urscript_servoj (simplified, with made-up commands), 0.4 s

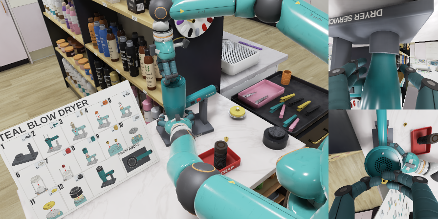R joints 108 59 -94 63 -70 87 66, 587 -299 248, 1 0 -100, -75 66 -1, 4, tips 0 -12 130, 12 5 128, -12 14 131. L joints 91 -4 -102 43 -41 -10 52, 570 -312 85, 50 -80 -34, 85 53 0, 74, tips 0 46 145, 12 -45 147, -12 -45 147. Torso joints 478. Base. Camera 197 410 735, 40 -69 -60, -89 -45 -8
right: servoj([1.8821, 1.0249, -1.6438, 1.0921, -1.2166, 1.5165, 1.1435])
right: rq_move(247)
right: set_thumb([0.000, -0.012, 0.130])
right: set_index([0.012, 0.005, 0.128])
right: set_middle([-0.012, 0.014, 0.131])
left: servoj([1.5823, -0.0653, -1.7822, 0.7445, -0.7069, -0.1665, 0.9013])
left: rq_move(105)
left: set_thumb([0.000, 0.046, 0.145])
left: set_index([0.012, -0.045, 0.147])
left: set_middle([-0.012, -0.045, 0.147])
set_torso([0.478])
set_base([0.000, 0.000, 0.0000])

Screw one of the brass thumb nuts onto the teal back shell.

right: servoj([1.9166, 1.0271, -1.7085, 1.1136, -1.1710, 1.4853, 2.1113])
right: rq_move(255)
right: set_thumb([0.000, -0.008, 0.128])
right: set_index([0.012, 0.008, 0.130])
right: set_middle([-0.012, 0.007, 0.128])
left: servoj([1.5853, -0.0644, -1.7845, 0.7461, -0.7041, -0.1681, 0.9009])
left: rq_move(104)
left: set_thumb([0.000, 0.047, 0.145])
